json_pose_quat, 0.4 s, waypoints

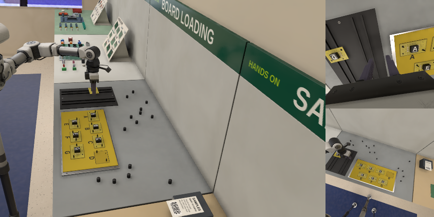R 679 -230 950, -1 0 -100, -67 -75 1, 35. Base. Camera -517 -1285 1729, 78 39 -48, 49 -87 9
{"arm": {"position": [0.679, -0.230, 0.950], "rotation": [0.002, 0.934, -0.357, -0.004], "gripper": 0.035}, "base": [0.000, 0.000, 0.000]}

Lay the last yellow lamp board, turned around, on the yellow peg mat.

{"arm": {"position": [0.797, -0.120, 0.942], "rotation": [0.000, 0.937, -0.349, 0.000]}}
